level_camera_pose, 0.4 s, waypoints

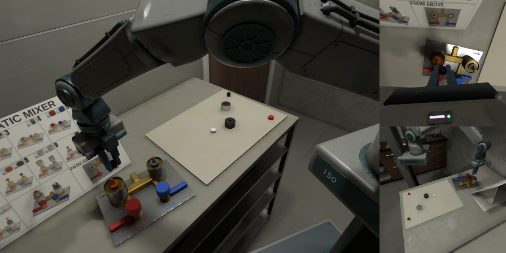R -240 423 396, -1 100 0, 62 1 79, 17. Base. Camera 571, -5 62 78, 100 8 0
R440606349499600500562501579017 B500500500

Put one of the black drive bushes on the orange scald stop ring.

R436611345499600499562501579000
